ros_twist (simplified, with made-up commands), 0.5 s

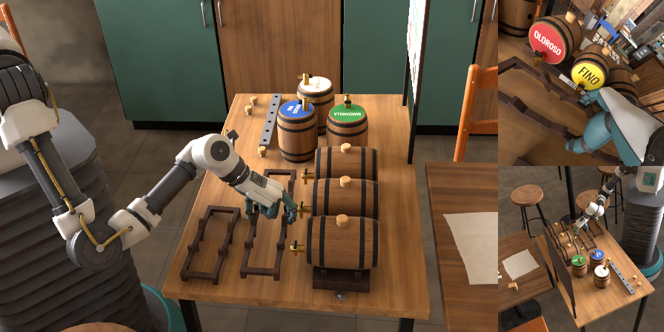R 418 -432 60, 0 -1 -100, 70 -71 1, 78, tips 15 1 125, 24 94 126, 6 94 125, -10 41 58, -21 40 52. Base. Camera -93 -1210 918, 41 68 -60, 81 -58 -10

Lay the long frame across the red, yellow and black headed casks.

twist: {linear: {x: 0.058, y: -0.025, z: 0.198}, angular: {x: -0.03, y: -0.01, z: 0.02}}
gripper: {position: 0.064}
thumb: {thumb_x: 0.000, thumb_y: 0.000, thumb_z: 0.000}
index: {index_x: 0.000, index_y: 0.000, index_z: 0.000}
middle: {middle_x: 0.000, middle_y: 0.000, middle_z: 0.000}
ring: {ring_x: -0.002, ring_y: 0.001, ring_z: -0.001}
little: {little_x: -0.002, little_y: 0.004, little_z: -0.004}
cmd_vel: {linear: {x: 0.000, y: 0.000}, angular: {z: 0.000}}
